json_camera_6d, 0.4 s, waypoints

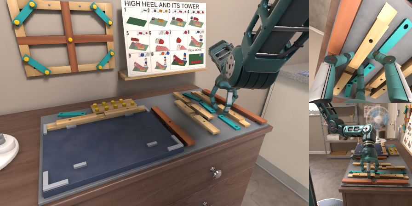R 282 20 794, -3 90 44, -90 16 -40, 37, tips 0 -27 154, 23 13 154, -23 13 153. Base. Camera 386, 3 -90 -44
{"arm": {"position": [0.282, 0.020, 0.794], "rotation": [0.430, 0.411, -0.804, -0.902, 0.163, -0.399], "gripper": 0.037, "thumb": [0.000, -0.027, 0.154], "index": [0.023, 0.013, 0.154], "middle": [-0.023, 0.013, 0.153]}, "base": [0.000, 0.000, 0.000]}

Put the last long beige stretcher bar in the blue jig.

{"arm": {"position": [0.282, 0.020, 0.794], "rotation": [0.430, 0.410, -0.804, -0.902, 0.162, -0.399], "gripper": 0.018, "thumb": [0.000, -0.005, 0.143], "index": [0.007, 0.004, 0.146], "middle": [-0.009, 0.005, 0.148]}, "base": [0.000, 0.000, 0.000]}
